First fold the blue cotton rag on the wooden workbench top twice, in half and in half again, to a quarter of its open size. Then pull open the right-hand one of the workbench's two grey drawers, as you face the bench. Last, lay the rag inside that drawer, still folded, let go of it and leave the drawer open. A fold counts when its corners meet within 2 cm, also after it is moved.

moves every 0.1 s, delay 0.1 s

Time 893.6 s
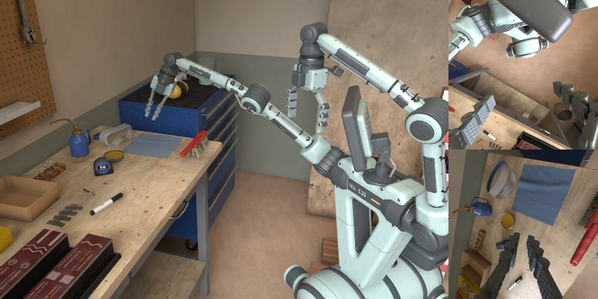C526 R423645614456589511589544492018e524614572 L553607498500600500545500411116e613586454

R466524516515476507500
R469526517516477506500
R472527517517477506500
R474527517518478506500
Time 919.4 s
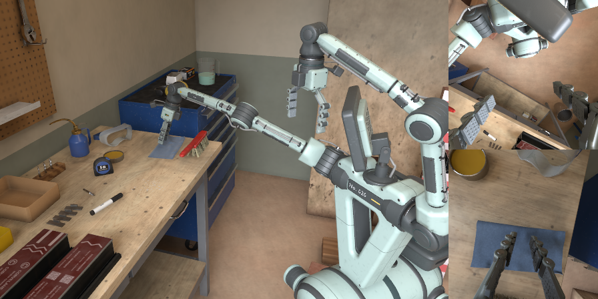C526 R429685645469595508525500597030e516637589 L553607498500600500545500411116e613587454

R511508497500494500500 L488518511511504502460
R509508497500495500500 L482527517516505504460
R505507498 L477535522519505506460e494509468
R502507500500499500470 L474539526522505507460e492512466
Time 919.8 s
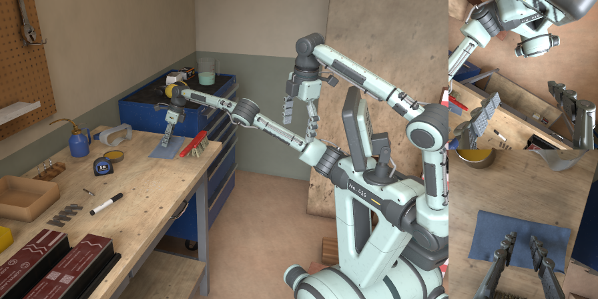C526 R434688644468595506517500599030e517631584 L548615503497599515540515410095e611589446

L472541528524503507465e488516464
R500502500 L471542527523501507500e485520466
R500502500 L471542526522499508500e483521471
L470541527521497508500e482522475
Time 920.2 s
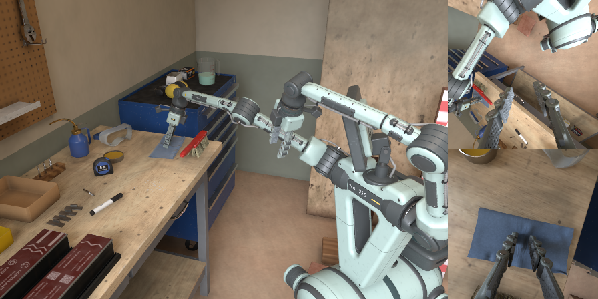C526 R434690644468595505516500599020e516631583 L536633515489588547533548419045e606595432

L469541525519495507500e479522481
R500502500 L468541524518493507500e477522486
L468541523516492507500e476521492
L467542522515491507500e474521499
